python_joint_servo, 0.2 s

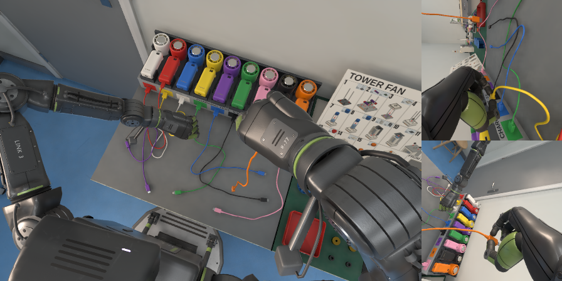R joints 147 45 -76 87 123 -93 -26, 345 -169 545, 52 -10 -85, 21 98 1, 1, tips 17 35 107, 19 58 108, 7 45 63, -10 43 56, -22 42 51. L joints 116 38 -134 116 108 -1 -68, 474 40 85, 65 -26 -71, 34 94 -2, 2, tips 17 -34 106, 19 -59 107, 7 -44 64, -10 -42 57, -22 -42 51. Torso joints 333. Base. Camera 167 -133 951, 30 10 -95, 35 -94 1
right.servo_j([2.559, 0.787, -1.329, 1.521, 2.142, -1.625, -0.448])
right.gripper.move(0.001)
right.move_thumb(0.017, 0.035, 0.107)
right.move_index(0.019, 0.058, 0.108)
right.move_middle(0.007, 0.045, 0.063)
right.move_ring(-0.010, 0.043, 0.056)
right.move_little(-0.022, 0.042, 0.051)
left.servo_j([2.017, 0.672, -2.345, 2.026, 1.882, -0.013, -1.187])
left.gripper.move(0.002)
left.move_thumb(0.017, -0.034, 0.106)
left.move_index(0.019, -0.059, 0.107)
left.move_middle(0.007, -0.044, 0.064)
left.move_ring(-0.010, -0.042, 0.057)
left.move_little(-0.022, -0.042, 0.051)
torso.move(0.333)
base.move(0.000, 0.000, 0.000)

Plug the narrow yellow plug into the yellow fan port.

right.servo_j([2.560, 0.786, -1.329, 1.518, 2.142, -1.626, -0.448])
right.move_thumb(0.017, 0.046, 0.103)
right.move_index(0.021, 0.045, 0.098)
right.move_middle(0.007, 0.044, 0.063)
right.move_little(-0.021, 0.041, 0.052)
left.servo_j([2.168, 0.509, -2.545, 2.009, 2.293, 0.191, -1.367])
left.gripper.move(0.000)
left.move_thumb(0.017, -0.041, 0.103)
left.move_index(0.020, -0.052, 0.104)
left.move_middle(0.007, -0.045, 0.063)
left.move_ring(-0.010, -0.043, 0.056)
left.move_little(-0.021, -0.041, 0.052)
